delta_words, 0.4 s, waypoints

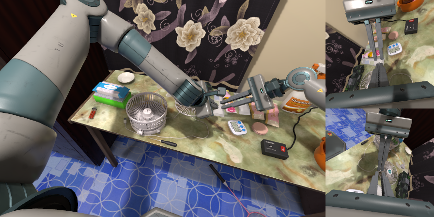R 266 479 448, -68 69 23, -13 -42 90, 11. L 226 489 447, 59 69 41, 12 42 -90, 1. Base. Head 17 48. Camera 614, 0 75 66, 100 0 0

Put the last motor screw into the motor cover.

R left 6 down 4 away 2 tipaway 0 open 3 L right 0 open 4 B500500500
